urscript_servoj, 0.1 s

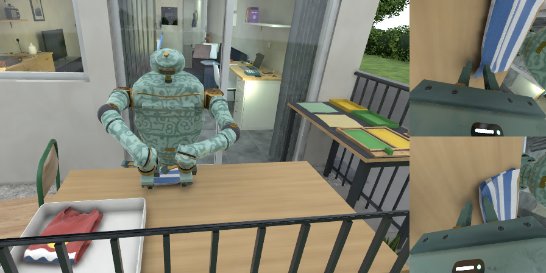R joints 113 2 -119 52 -86 115 91, 555 -57 813, -47 -2 -88, -88 -6 47, 27. L joints 94 15 -77 65 152 -140 20, 541 87 814, -47 -5 -88, -88 -5 47, 27. Torso joints 176. Base. Camera 1445 94 1461, -90 7 -43, 6 100 4
servoj([1.9758, 0.0392, -2.0761, 0.9090, -1.4955, 1.9990, 1.5811]) # right
rq_move(193) # right
servoj([1.6370, 0.2567, -1.3467, 1.1326, 2.6560, -2.4415, 0.3567]) # left
rq_move(192) # left
set_torso([0.176])
set_base([0.000, 0.000, 0.0000])

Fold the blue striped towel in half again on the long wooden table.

servoj([1.9842, 0.0426, -2.0678, 0.9174, -1.5050, 1.9666, 1.6055]) # right
rq_move(186) # right
servoj([1.6365, 0.2562, -1.3281, 1.1373, 2.6078, -2.4294, 0.3433]) # left
rq_move(185) # left
set_base([0.000, 0.000, 0.0001])
